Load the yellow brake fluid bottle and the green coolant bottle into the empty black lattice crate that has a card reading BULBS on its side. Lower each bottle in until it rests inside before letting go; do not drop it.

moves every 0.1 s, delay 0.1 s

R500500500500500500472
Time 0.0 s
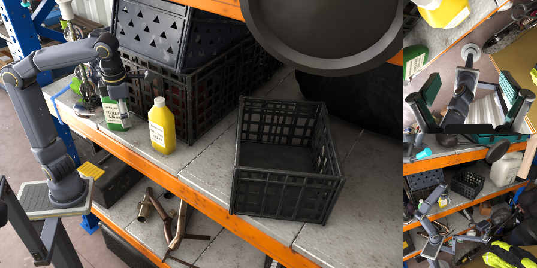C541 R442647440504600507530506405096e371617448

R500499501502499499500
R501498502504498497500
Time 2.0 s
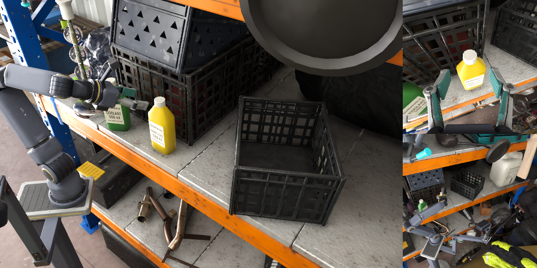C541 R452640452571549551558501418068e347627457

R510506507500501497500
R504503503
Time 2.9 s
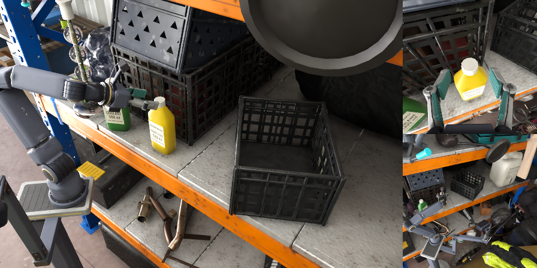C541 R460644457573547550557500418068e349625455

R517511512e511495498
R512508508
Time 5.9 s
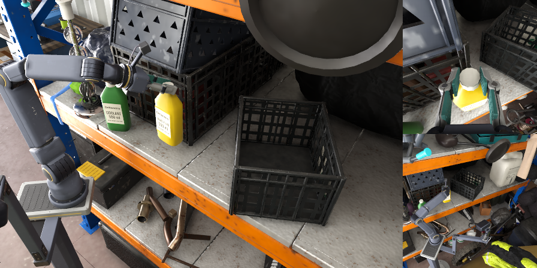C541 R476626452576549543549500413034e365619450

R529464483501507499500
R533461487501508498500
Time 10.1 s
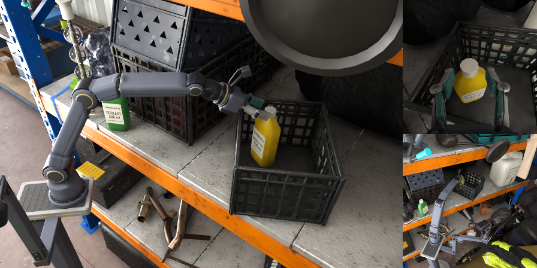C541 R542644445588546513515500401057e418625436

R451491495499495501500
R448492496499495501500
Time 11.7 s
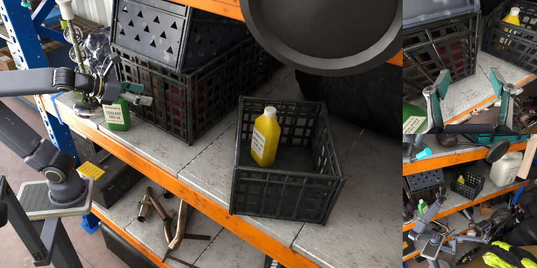C541 R452637455579546540546497411069e335630438

R452501525500494501500
R453501526500494501500
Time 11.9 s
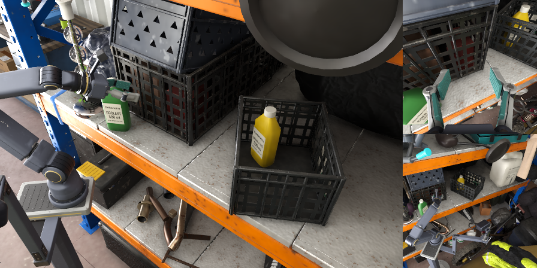C541 R442637459578546543550498413069e327636440

R454501526501494502500
R455501527501494502500
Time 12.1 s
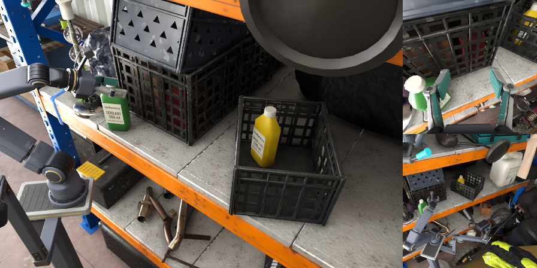C541 R431638465576546546553498415069e320643441

R458502527500494501500
R466503525500494501500
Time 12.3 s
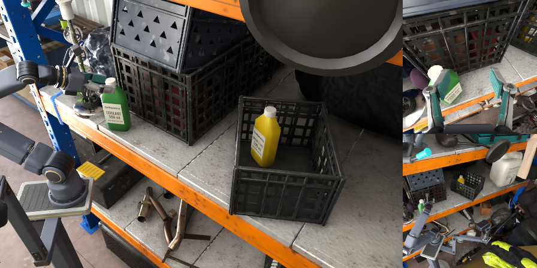C541 R419638472573546550557499418069e313653442

R475504523501495501500e490515496
R487506520e495509497
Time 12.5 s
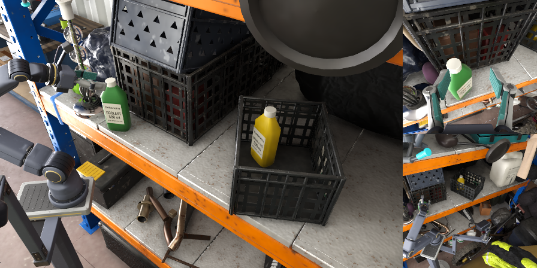C541 R412639477571547553560499420069e311656441

R496506515e498503500
R500503508500499500500e500500501
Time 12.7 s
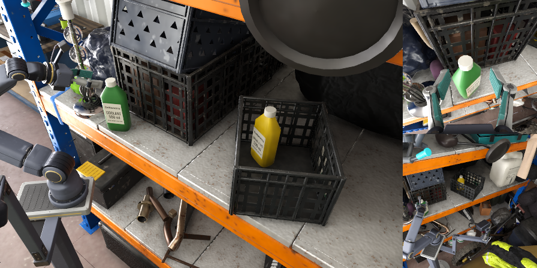C541 R410640480570546554561500421069e310657441

R500501502
hold
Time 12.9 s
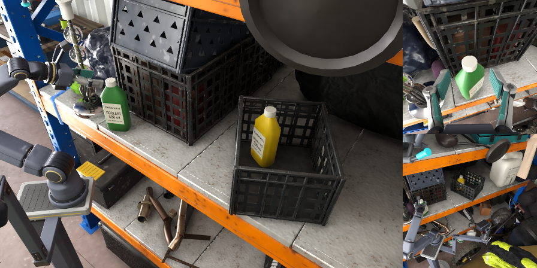C541 R410641482570546554562500421069e310658442

hold
R506504505
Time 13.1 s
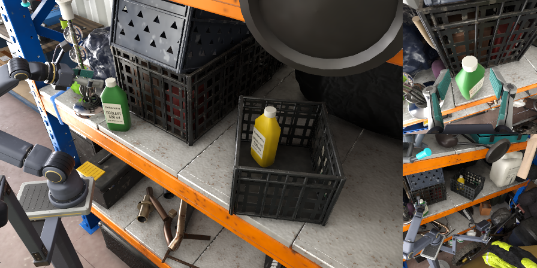C541 R410641482570546555562500421069e310658442

R513509510500500501485
R518512513
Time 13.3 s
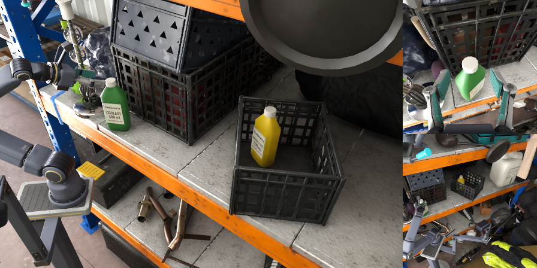C541 R413643485569547555562500421069e311656442

R519513514
R517512512
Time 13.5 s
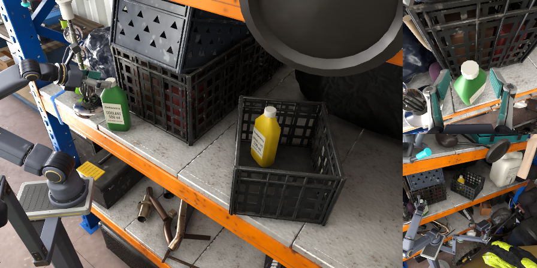C541 R416645487569547554562500421069e312655443

R512508509
R506504505
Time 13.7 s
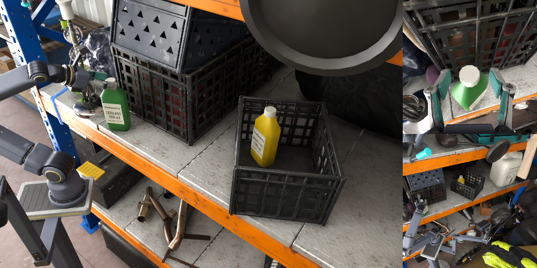C541 R420648490569547555562500421064e314652444

hold
hold
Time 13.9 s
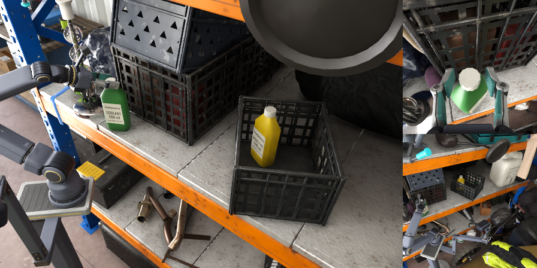C541 R421648490569547555562500421054e314651445

R500500500500500499460
R500500500500500500460
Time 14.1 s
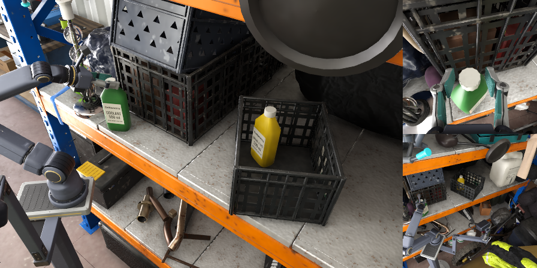C541 R421648490570547555562500421050e314652445

R499500500500500500460
R500500500500500500460
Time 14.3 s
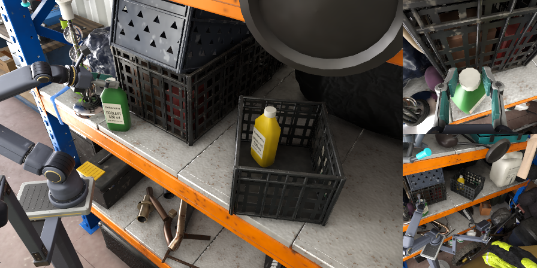C541 R421648490569547555562500421039e314651445

R500500500500500500465
hold
